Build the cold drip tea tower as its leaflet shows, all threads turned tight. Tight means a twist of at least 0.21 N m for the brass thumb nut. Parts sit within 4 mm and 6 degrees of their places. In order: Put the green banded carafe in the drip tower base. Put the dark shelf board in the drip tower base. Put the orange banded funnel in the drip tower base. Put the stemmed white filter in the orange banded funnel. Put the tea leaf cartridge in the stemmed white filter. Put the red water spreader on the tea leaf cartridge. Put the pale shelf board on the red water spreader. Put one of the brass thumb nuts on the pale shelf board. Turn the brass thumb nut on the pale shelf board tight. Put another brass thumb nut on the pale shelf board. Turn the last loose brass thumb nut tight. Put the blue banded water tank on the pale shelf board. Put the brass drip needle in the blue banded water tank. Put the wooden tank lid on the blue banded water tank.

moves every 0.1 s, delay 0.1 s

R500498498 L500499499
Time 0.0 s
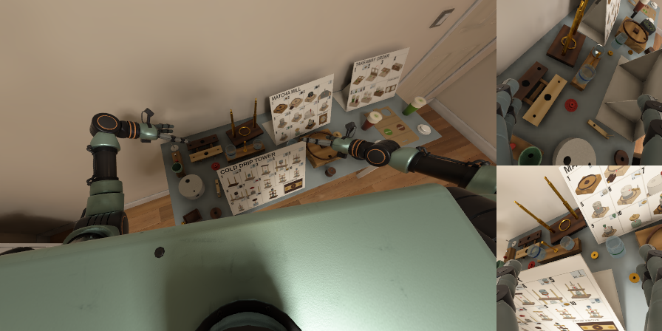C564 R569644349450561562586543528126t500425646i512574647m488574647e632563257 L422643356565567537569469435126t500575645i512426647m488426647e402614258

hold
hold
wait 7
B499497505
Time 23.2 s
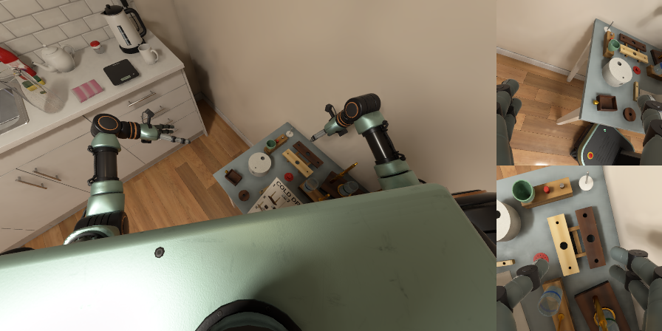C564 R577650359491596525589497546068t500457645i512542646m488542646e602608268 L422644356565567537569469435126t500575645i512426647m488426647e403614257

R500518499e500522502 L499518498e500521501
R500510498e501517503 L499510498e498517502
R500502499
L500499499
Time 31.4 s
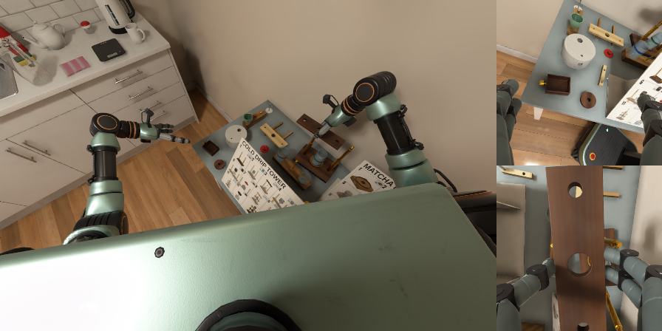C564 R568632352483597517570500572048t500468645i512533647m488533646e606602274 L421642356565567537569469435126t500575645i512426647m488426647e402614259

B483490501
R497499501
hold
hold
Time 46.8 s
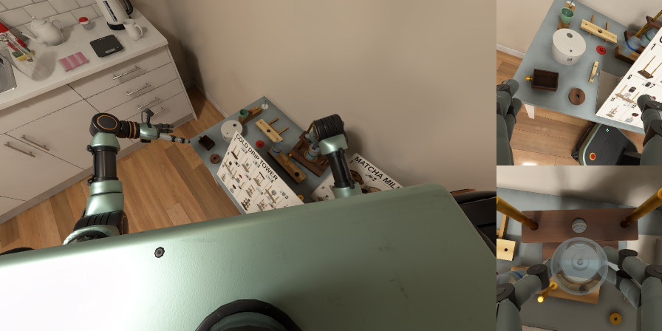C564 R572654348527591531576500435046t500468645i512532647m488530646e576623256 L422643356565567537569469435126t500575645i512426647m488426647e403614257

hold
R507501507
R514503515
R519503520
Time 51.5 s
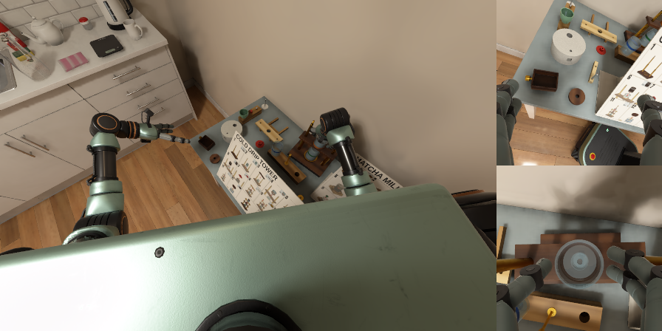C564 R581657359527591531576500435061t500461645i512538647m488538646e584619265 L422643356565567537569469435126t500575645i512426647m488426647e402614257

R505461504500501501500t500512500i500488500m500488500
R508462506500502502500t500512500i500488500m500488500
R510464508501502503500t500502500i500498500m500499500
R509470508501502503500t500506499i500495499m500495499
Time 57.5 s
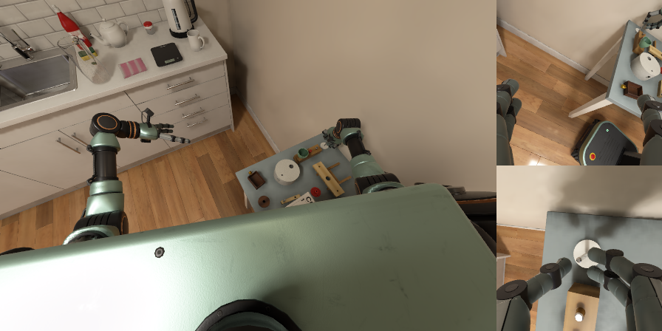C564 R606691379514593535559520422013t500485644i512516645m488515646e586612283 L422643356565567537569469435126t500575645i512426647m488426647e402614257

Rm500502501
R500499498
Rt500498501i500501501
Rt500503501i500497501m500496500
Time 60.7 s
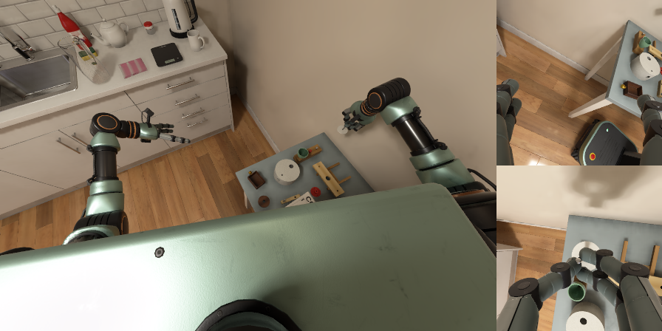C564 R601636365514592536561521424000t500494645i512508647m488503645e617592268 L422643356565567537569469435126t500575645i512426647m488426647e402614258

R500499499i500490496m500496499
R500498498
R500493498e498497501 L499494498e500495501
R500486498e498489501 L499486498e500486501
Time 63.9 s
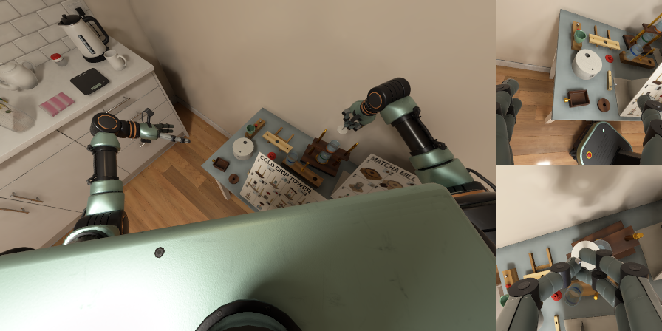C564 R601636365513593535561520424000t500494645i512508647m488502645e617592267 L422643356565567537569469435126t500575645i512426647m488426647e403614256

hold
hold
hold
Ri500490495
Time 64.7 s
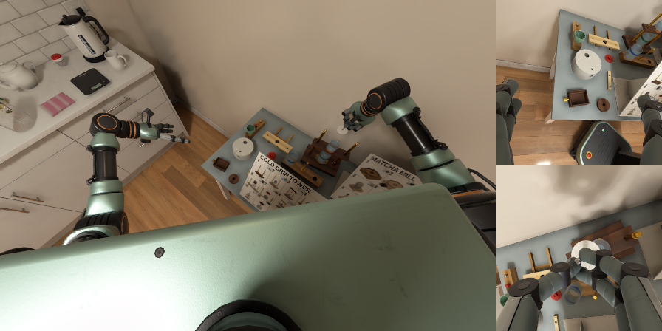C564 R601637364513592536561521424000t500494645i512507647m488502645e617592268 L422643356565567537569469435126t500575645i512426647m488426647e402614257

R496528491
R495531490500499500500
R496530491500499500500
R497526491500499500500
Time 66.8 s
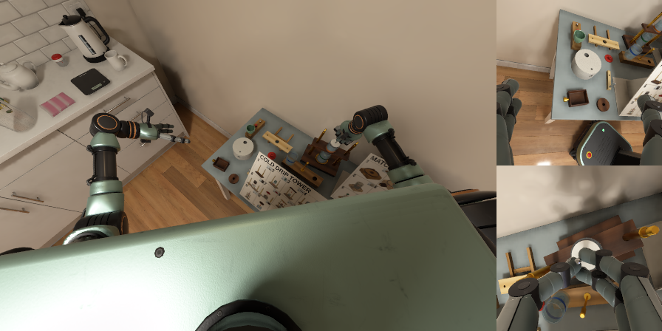C564 R603659362514593534563518425000t500494645i512507647m488502645e609603264 L422643356565567537569469435126t500575645i512426647m488426647e402614257

R500502499
R500503499
R500504499
R500504499
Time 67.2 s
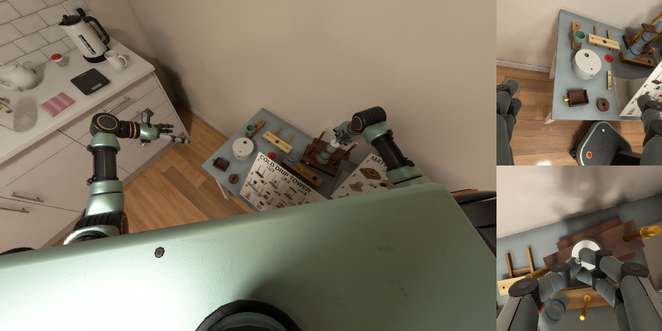C564 R603660362514593534564518425000t500494645i512507647m488502645e608604264 L422643356565567537569469435126t500575645i512426647m488426647e402614257

R500505499
R500504499
R499504499
R499504499
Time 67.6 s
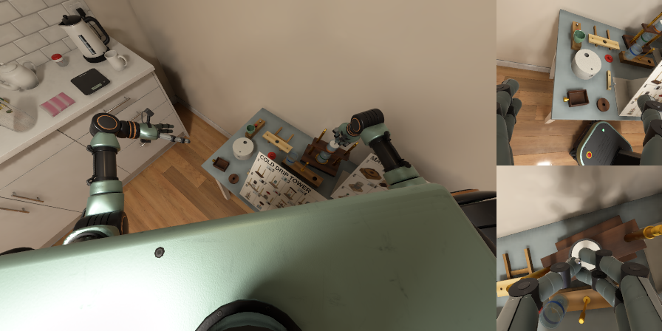C564 R603662363514593534564518425000t500494645i512507647m488502645e607605264 L422643356565567537569469435126t500575645i512426647m488426647e402614257

R500505499
R500505499
R500504499
R500504498
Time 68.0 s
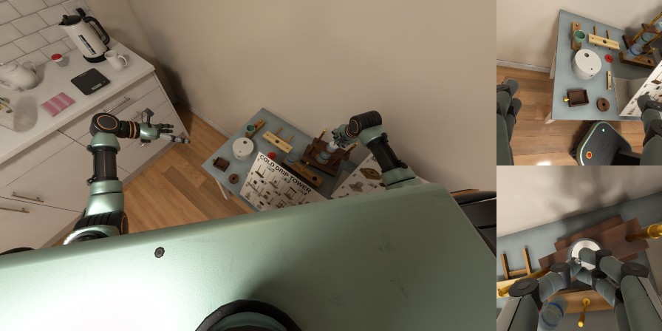C564 R603665363515593534564518425000t500494645i512507647m488502645e605606264 L422643356565567537569469435126t500575645i512426647m488426647e402614257

R500504498
R499505498
R499505499
R500504499t500505498i500489495
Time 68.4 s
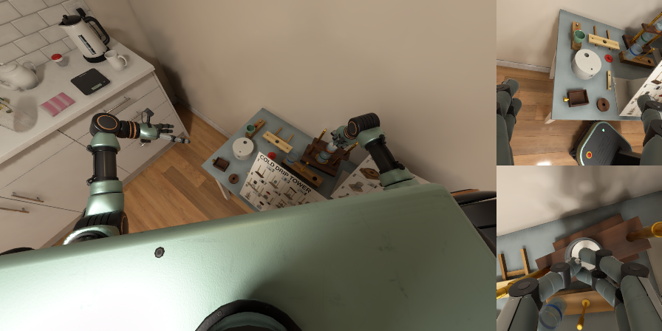C564 R603667362514593534564518425000t500494645i512507647m488502645e604607263 L422643356565567537569469435126t500575645i512426647m488426647e402614257

R500504499
R500504499
R500504499
R500503499
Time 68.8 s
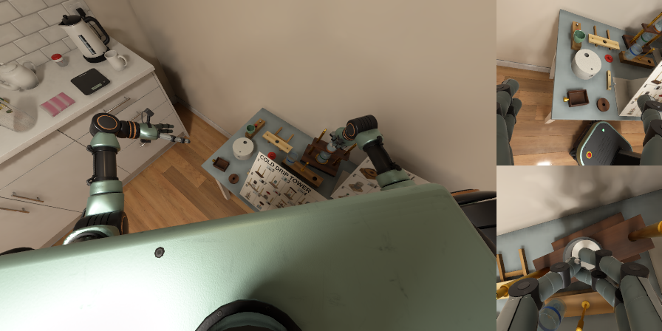C564 R603669363515593534564518425000t500493645i512507647m488502645e603608263 L422643356565567537569469435126t500575645i512426647m488426647e402614257

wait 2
Rt500503499i500495498m500499500
Rt500501500i500500501m500499500
Rt500498500i500502500m500501500
Rt500497500i500502500m500503500
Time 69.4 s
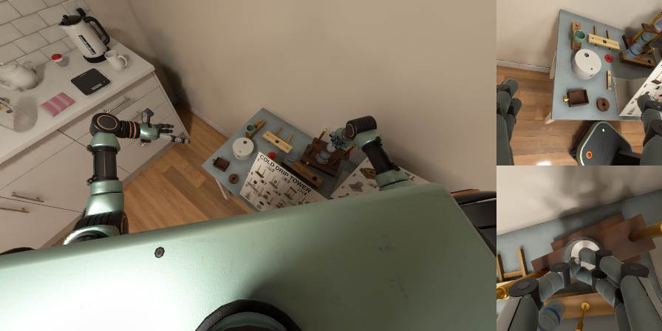C564 R603670363515593534564518425000t500493646i512508647m488503646e603609264 L422643356565567537569469435126t500575645i512426647m488426647e402614258

Rt500496500i500503499m500504500
Rt500492500i500508500m500510501
Rt500491500i500510500m500512501
Ri500506500
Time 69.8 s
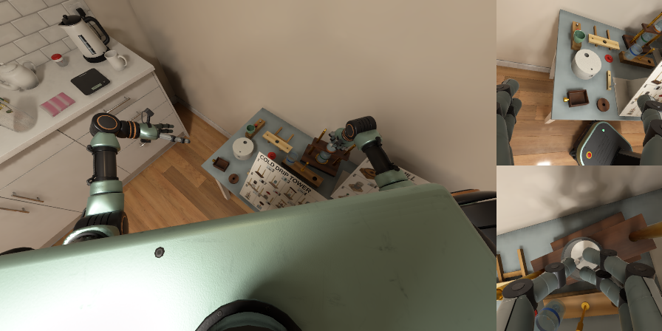C564 R603670363515593534564518425008t500486646i512514647m488509646e602609263 L422643356565567537569469435126t500575645i512426647m488426647e402614257

Rm500506500
Rm500504500
hold
Rm500503501
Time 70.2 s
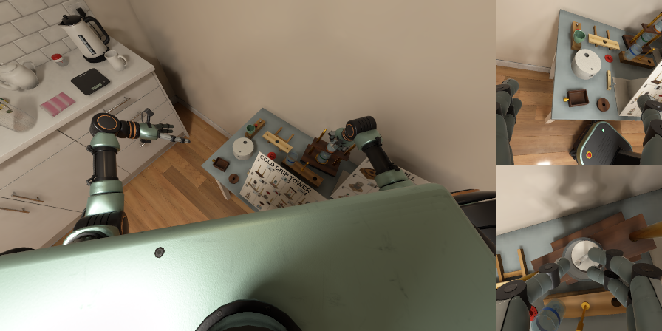C564 R603670363515593534564518425019t500481646i512518647m488516646e603609263 L422643356565567537569469435126t500575645i512426647m488426647e402614257

Rm500503501
Rm500503501
Rm500503501
R500494499m500503501
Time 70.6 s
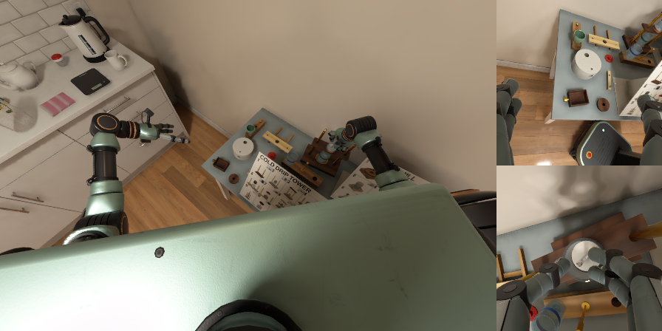C564 R603670363515593534564518425019t500481646i512518647m488517646e603609263 L422643356565567537569469435126t500575645i512426647m488426647e402614257

R500487499
R500478498t500492500i500508500m500511500
R500471497t500483500i500517500m500516500
R500472490499498499500t500481500i500519500m500517500
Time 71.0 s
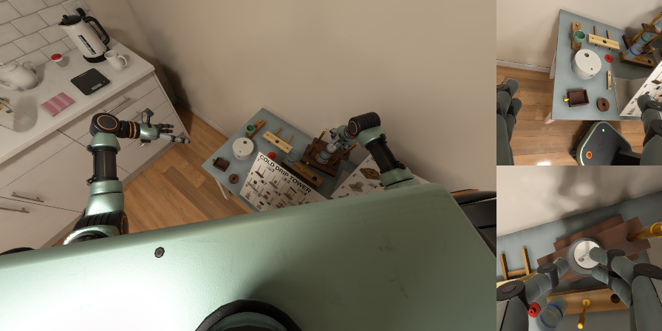C564 R603664362515593534564518425029t500477646i512521647m488524647e605607263 L422643356565567537569469435126t500575645i512426647m488426647e402614257

R500481479498496498500
R500492473497495498500
R500498474497495498500
R500500481
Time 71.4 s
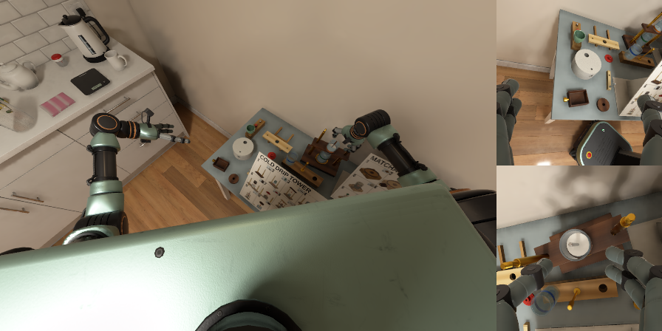C564 R603658355515593533568514428059t500461646i512537647m488538647e614599259 L422643356565567537569469435126t500575645i512426647m488426647e402614257

hold
hold
hold
hold
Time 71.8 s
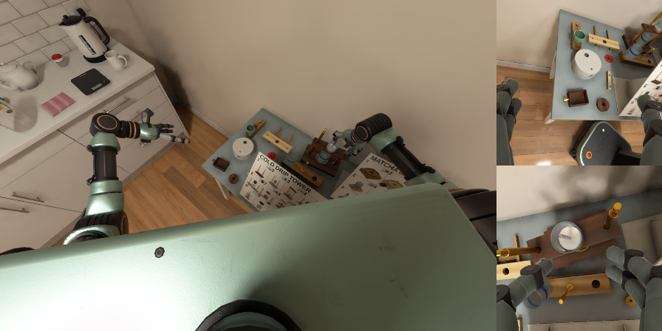C564 R603658352515594532569513429060t500461646i512538647m488538647e617596257 L422643356565567537569469435126t500575645i512426647m488426647e402614258

B500500499
B497503493
B492508482
B486515468
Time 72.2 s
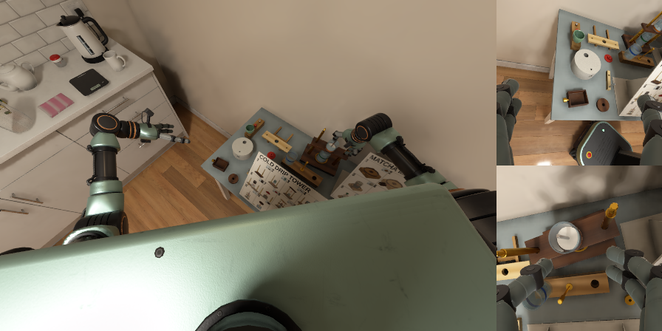C564 R603659351515594531569513429060t500461646i512538647m488538647e616596257 L422643356565567537569469435126t500575645i512426647m488426647e402614257

B480521455
B475527444
B472531435
B470534428
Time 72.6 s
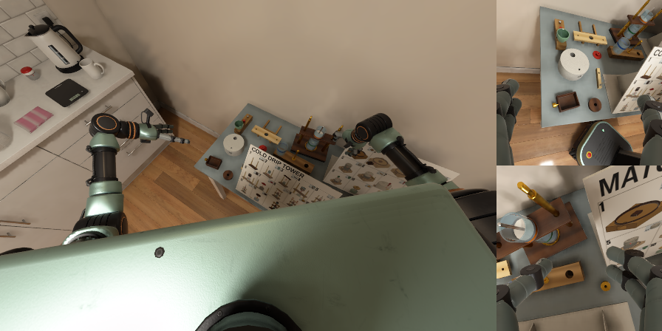C564 R602658351515594532569513429060t500461646i512538647m488538647e617595261 L421643355565567537569469435126t500575645i512426647m488426647e402614256

B468537422
B467538421
B467539419
B469536423
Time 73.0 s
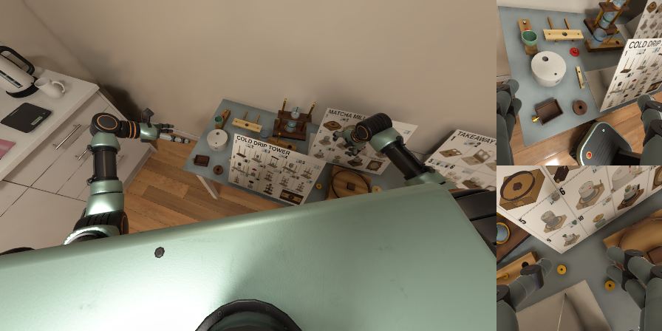C564 R603658352515594531569513429060t500461646i512538647m488538647e617596262 L422643356565567537569469435126t500575645i512426647m488426647e402614257

B471534428
B474529438
B478525447
B482519457
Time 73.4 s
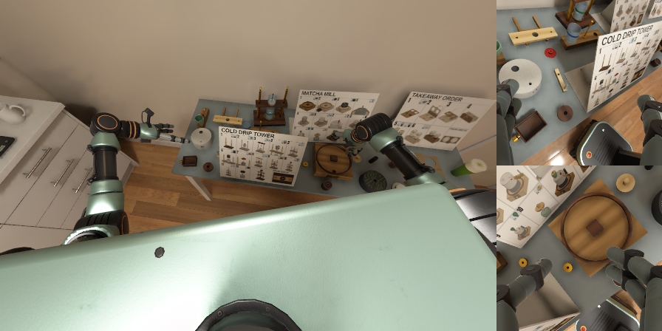C564 R603658352515594532569513429060t500461646i512538647m488538647e617596262 L422643357565567537569469435126t500575645i512426647m488426647e403614259

B487513470
B493507485
hold
hold
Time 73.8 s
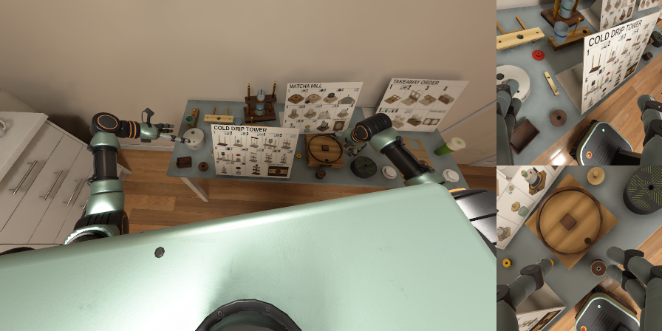C564 R603658352515594532569513429060t500461646i512538647m488538647e617596258 L422643357565567537569469435126t500575645i512426647m488426647e403614259

R500501499 B500500500
R500509493499499500500
R500519484499498499500
R500530478498497498500
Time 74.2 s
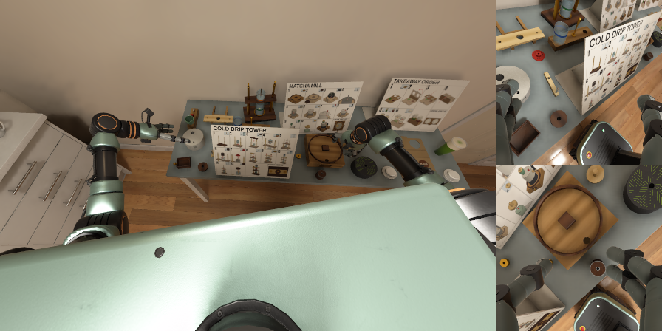C564 R603662349515594531570512430060t500461646i512538647m488538647e616597254 L422643356565567537569469435126t500575645i512426647m488426647e402614257

R500536476497496498500
R500541479495496500500
R501545483493497502500
R502543490489499505500
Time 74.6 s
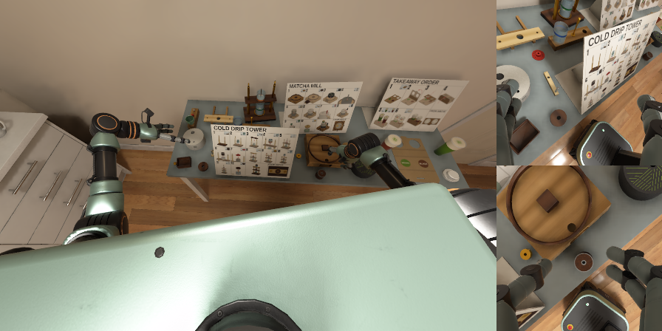C564 R603677342515595526574507433060t500461646i512538647m488538647e612602251 L422643356565567537569469435126t500575645i512426647m488426647e402614258

R501541494486500507500
R500537498486500508500
R500531499488500507500
R500523499491500505500
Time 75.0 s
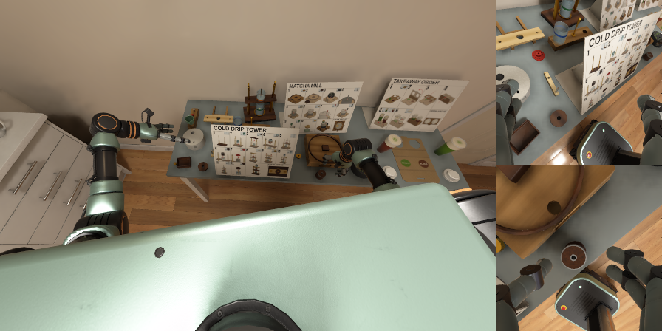C564 R603694339505599509574502432060t500461646i512538647m488538647e601611257 L422643356565567537569469435126t500575645i512426647m488426647e402614258

R499517499493500504500
R500508499496500502500
hold
R501499499
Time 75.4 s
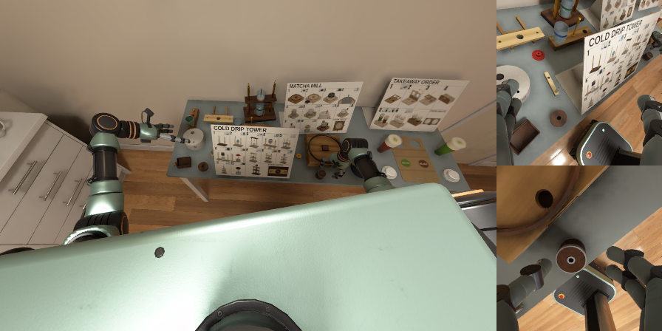C564 R603700339500600500573500432060t500461646i512538647m488538647e596613265 L422643356565567537569469435126t500575645i512426647m488426647e402614257

hold
R499500499
R491501499
R484505498t500504500i500497500m500496500
R486513498m500497499
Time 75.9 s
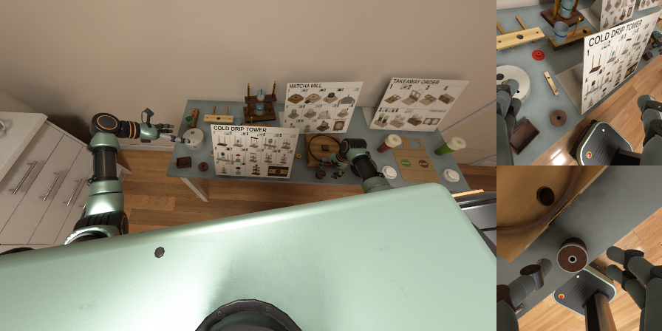C564 R601701339500600500573500432060t500461646i512538647m488538647e595614265 L422643356565567537569469435126t500575645i512426647m488426647e402614257

R493520498t500503500i500497500
R497520499t500503499i500497499m500497499
R500515499t500501500i500499500m500499500
R500508499
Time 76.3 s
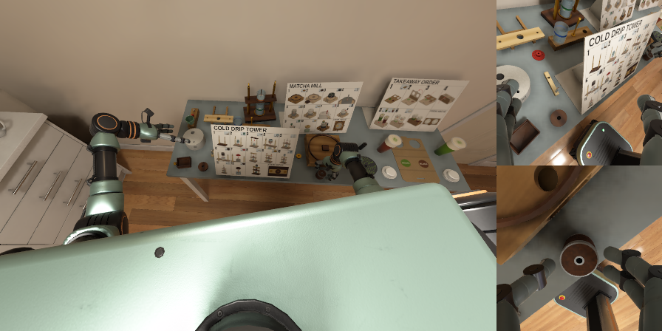C564 R598708339500600500573500432052t500465645i512534646m488534646e590616267 L422643356565567537569469435126t500575645i512426647m488426647e403614257

Rt500499500
R500499499
hold
Rt500504500i500496500m500496500
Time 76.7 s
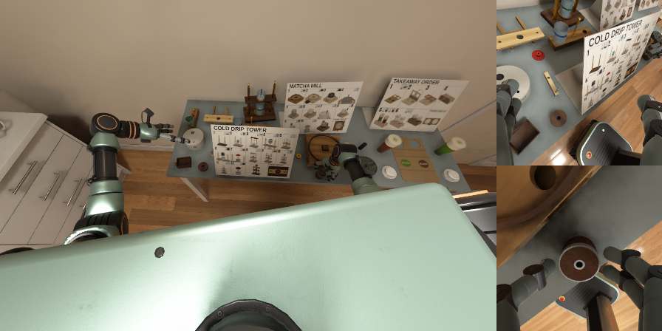C564 R598710339500600500573500432053t500464645i512535647m488534646e588616268 L422643356565567537569469435126t500575645i512426647m488426647e402614257

Rt500505500i500495500m500495500
Rt500505500i500495500
Rt500505500i500495500m500495500
Rt500505500i500495500m500495500
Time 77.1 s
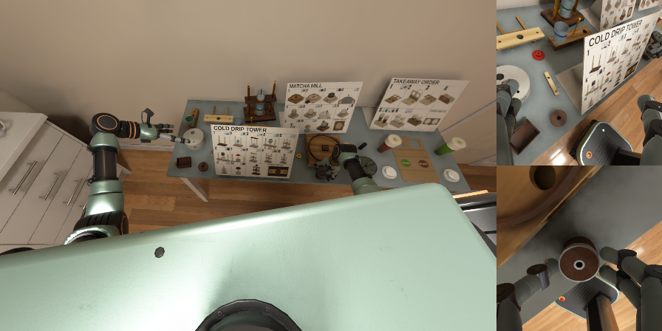C564 R598710339500600500573500432043t500470645i512529647m488529646e589616268 L422643356565567537569469435126t500575645i512426647m488426647e402614257

Rt500505500i500495500m500495500
Rt500499500i500500499m500495500
Rt500504499i500497499m500498499
Rt500509497i500493498m500495498
Rt500513496i500491498m500493498
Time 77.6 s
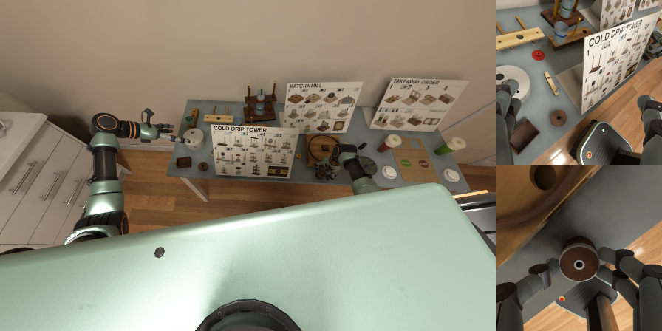C564 R598710339500600500573500432040t500470646i512528646m488526647e589616268 L422643356565567537569469435126t500575645i512426647m488426647e402614257

Rt500510498i500493499m500494499
hold
hold
R500490499i500492498
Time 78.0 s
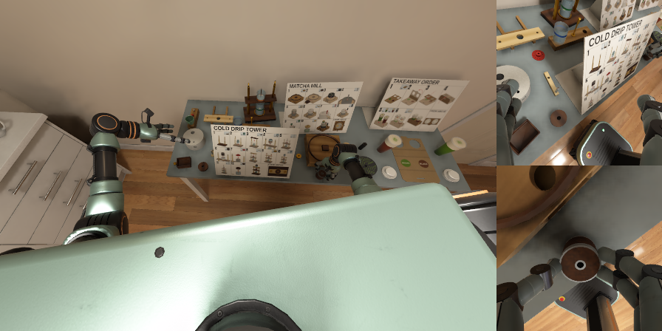C564 R598710339500600500573500432038t500473645i512528647m488527646e589616268 L422643356565567537569469435126t500575645i512426647m488426647e402614257

R500480499501500500500
R500472499502500499500
R499466498504500498500t500510497m500492498
R500458498508500496500i500491498
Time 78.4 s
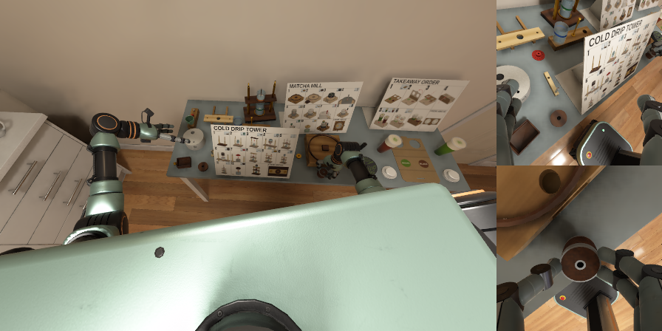C564 R598704339501600501573500432038t500473645i512528646m488526646e592616264 L422643356565567537569469435126t500575645i512426647m488426647e402614257

R500454497511500495500t500511497i500490498m500491498
R500448497514500493500t500512496
R501446497514500493500
R505445498511502495500
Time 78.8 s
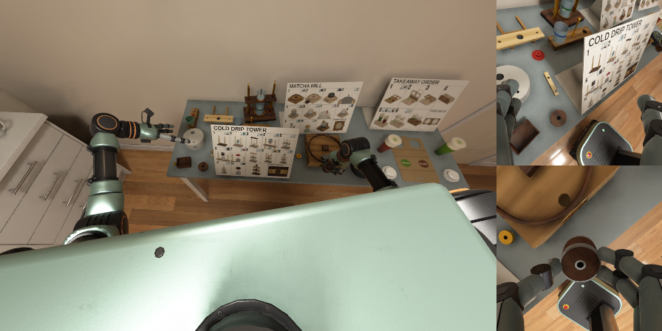C564 R599685339508598516574504432037t500473645i512527646m488526646e604609252 L422643356565567537569469435126t500575645i512426647m488426647e402614257

R509447499505505497500i500489498m500490498
R514453500499507499500
R516460501494509501500
R515470500493508502500
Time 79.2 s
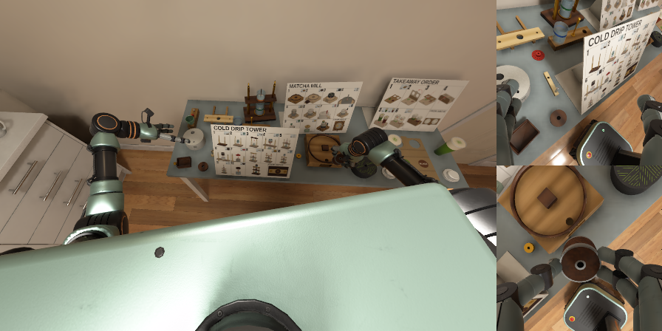C564 R602664339515596524570507429037t500473645i512527647m488526647e620591252 L422643356565567537569469435126t500575645i512426647m488426647e402614258

R512477499495506502500
R507486498497504501500
hold
R500498498
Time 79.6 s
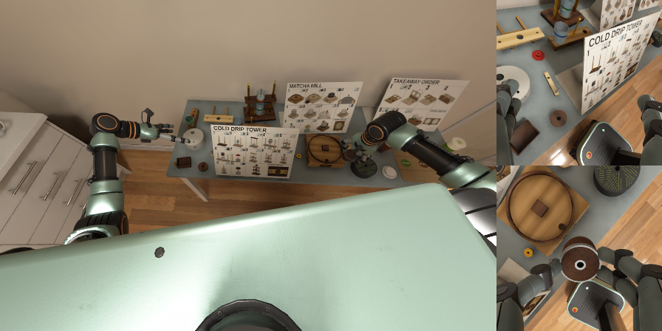C564 R607654339515598515563502422037t500473645i512527647m488526647e627578258 L422643356565567537569469435126t500575645i512426647m488426647e402614257

hold
hold
hold
B506501506
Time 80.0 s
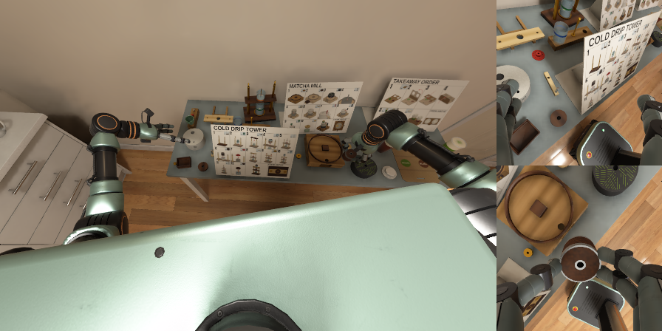C564 R607654339515598515563502422037t500473645i512527647m488526647e627578258 L422643356565567537569469435126t500575645i512426647m488426647e402614257

B516503517
B529505530
B540508541
R496500505499500499500 B550510551
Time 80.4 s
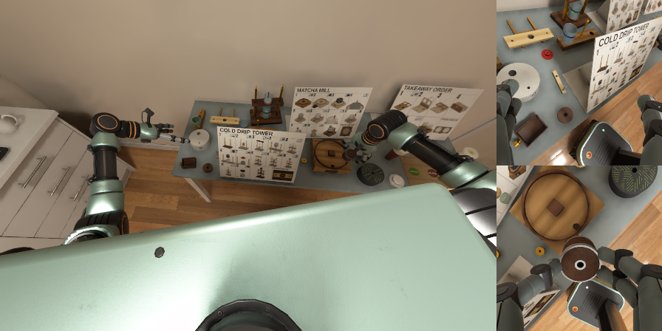C564 R606654340514598515563503422037t500473645i512527647m488526647e625579261 L421642357564567537569470434126t500575645i512426647m488426647e401614261

B555512556
B559513561
B561513563
B560513562
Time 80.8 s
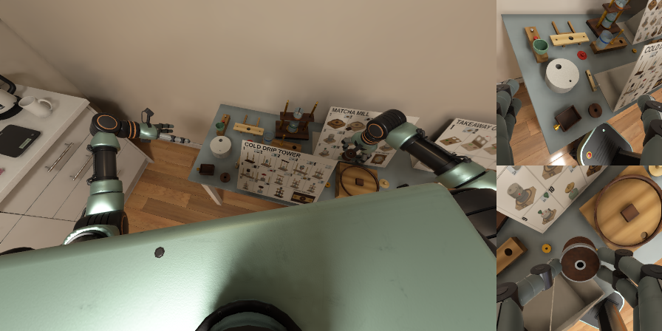C564 R607655338515598514563502422037t500473645i512527647m488526647e627580251 L421643356565567537569469435126t500575645i512426647m488426647e404614256

B556512558
B549511552
B541509544
B531506533
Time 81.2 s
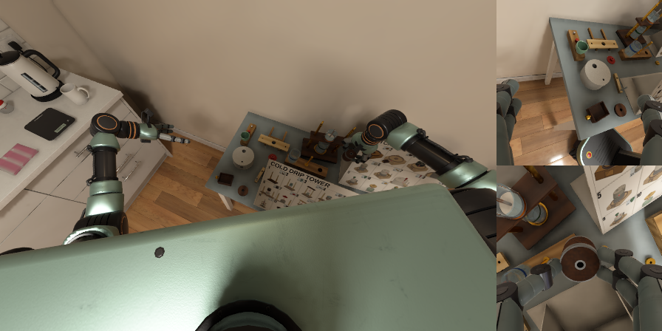C564 R607655338515598514563501422037t500473645i512527647m488526647e627579256 L422643355565567536569469435126t500575645i512426647m488426647e403614255

B520503521
hold
hold
hold
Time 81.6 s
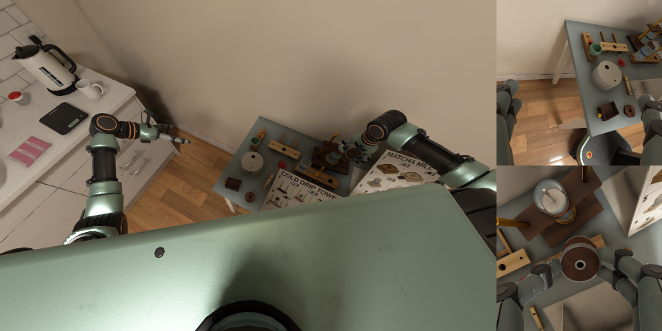C564 R607654337515598514563501422037t500473645i512527647m488526647e628578256 L422643355565567537569469435126t500575645i512426647m488426647e403614255

hold
hold
hold
hold
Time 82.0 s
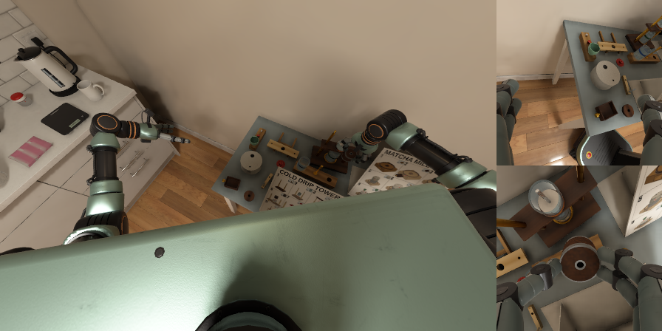C564 R607654339515598514563502422037t500473645i512527647m488526647e626579258 L422643356565567537569469435126t500575645i512426647m488426647e402614258

hold
hold
hold
R501498500
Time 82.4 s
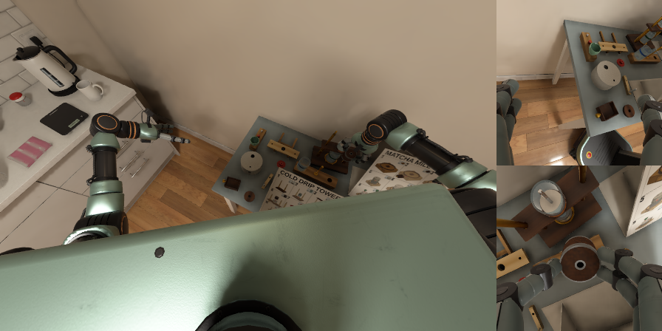C564 R607654339515598514563502422037t500473645i512527647m488526647e626579258 L422643356565567537569469435126t500575645i512426647m488426647e402614258

R503496509499501502500
R506494520497503503500
R508492530496504505500
R508491535495504506500
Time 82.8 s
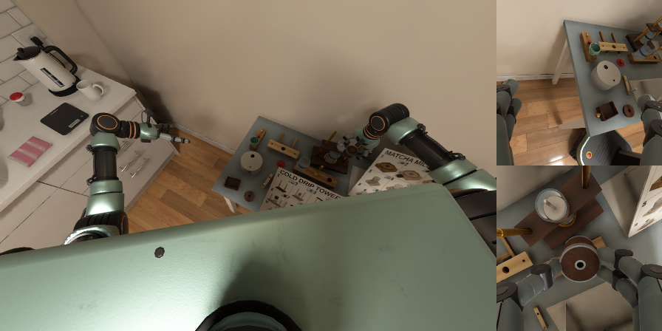C564 R609653346511599510560502420037t500473645i512527647m488526647e621588262 L422643356565567537569469435126t500575645i512426647m488426647e402614258

R505493535494504506500
R502498531494504506500
R499502524495503506500
R498503516497502504500
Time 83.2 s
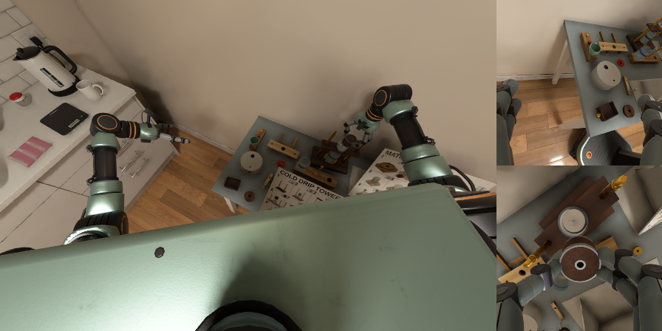C564 R611652359502600502556500417037t500473645i512527647m488526647e608598278 L422643356565567537569469435126t500575645i512426647m488426647e402614257

R498502508498502502500
hold
hold
R501499498501500499500
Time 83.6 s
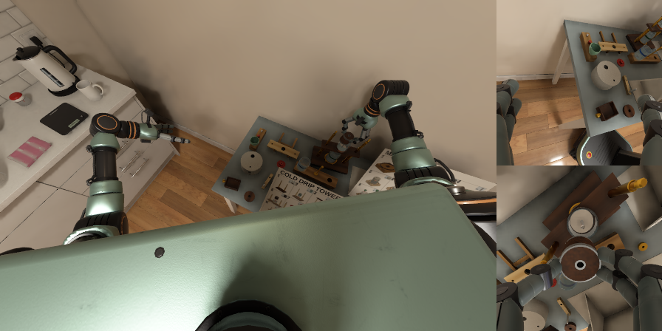C564 R610653361500600500554500416037t500473645i512527647m488526647e605599282 L422643356565567537569469435126t500575645i512426647m488426647e402614257

hold
hold
R507500502
R514502505
